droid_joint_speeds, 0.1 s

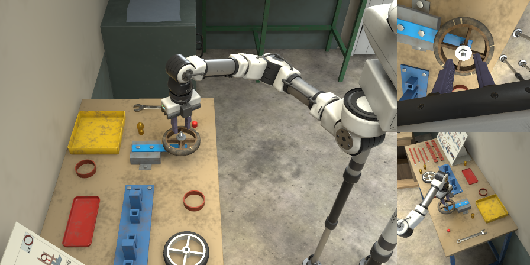R joints 62 88 -70 98 -91 110 97, 736 -137 136, 2 -2 -100, -88 -48 -1, 33. Torso joints 605. Base. Camera 698 799 1013, -1 -72 -69, -100 2 0

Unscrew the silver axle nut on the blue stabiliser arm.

[0.00, 0.01, -0.03, -0.01, 0.03, -0.02, 1.52, 0.70, 0.000, 0.000, 0.000, 0.00]
